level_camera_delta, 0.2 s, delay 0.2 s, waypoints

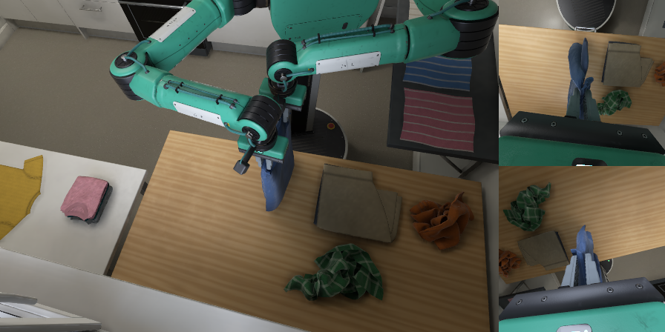R -29 747 366, 0 100 -1, -94 1 34, 13. L 23 745 509, 0 100 -2, 94 -1 -34, 8. Base. Camera 1984, -9 90 43, 100 9 0

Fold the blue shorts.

R535475520500532500494 L580480500501533500496 B500500500
